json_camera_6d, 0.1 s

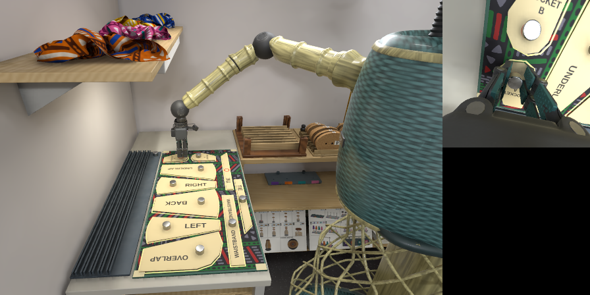R -197 24 1375, -1 88 47, 7 47 -88, 26. Base. Camera 1490, 1 -88 -47
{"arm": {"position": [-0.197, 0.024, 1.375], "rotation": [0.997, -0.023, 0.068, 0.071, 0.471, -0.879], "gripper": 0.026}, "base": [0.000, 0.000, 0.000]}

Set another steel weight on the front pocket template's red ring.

{"arm": {"position": [-0.197, 0.028, 1.377], "rotation": [0.997, -0.021, 0.069, 0.071, 0.472, -0.879], "gripper": 0.018}, "base": [0.000, 0.000, 0.000]}
